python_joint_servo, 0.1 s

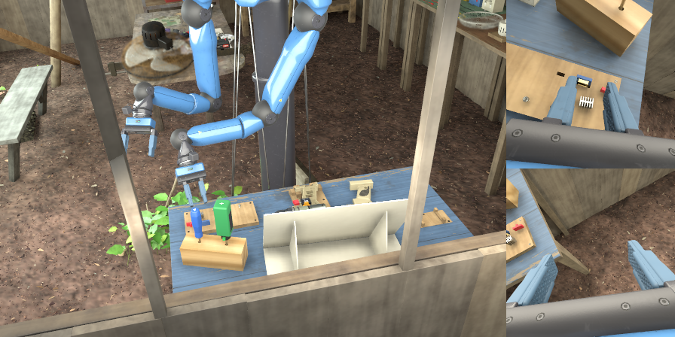R joints 25 -7 131 25 -86 150, 482 -302 1004, 68 14 -72, 20 -98 0, 94. L joints -45 25 70 -47 -89 -96, 564 -33 907, 56 48 -68, 65 -76 0, 37. Torso joints 722. Base. Camera 1604 648 1854, -75 -34 -56, -37 93 -7
right.servo_j([0.439, -0.125, 2.278, 0.431, -1.506, 2.616])
right.gripper.move(0.094)
left.servo_j([-0.780, 0.430, 1.216, -0.824, -1.557, -1.681])
left.gripper.move(0.037)
torso.move(0.722)
base.move(0.000, 0.000, 0.000)

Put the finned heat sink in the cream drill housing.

left.servo_j([-0.782, 0.433, 1.161, -0.832, -1.519, -1.650])
